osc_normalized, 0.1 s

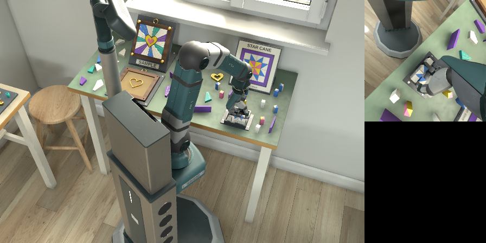R 426 -13 817, 31 -52 -80, -40 69 -60, 1, tips 20 34 124, 18 59 108, 6 40 64. Base. Camera -520 -737 2108, 42 51 -75, 76 -64 0

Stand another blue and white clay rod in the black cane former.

[0.000, 0.000, 0.000, 0.000, 0.000, 0.000, 0.83, -0.001, -0.009, 0.004, -0.003, 0.010, 0.005, 0.000, 0.000, 0.000, 0.000, 0.000, 0.000]
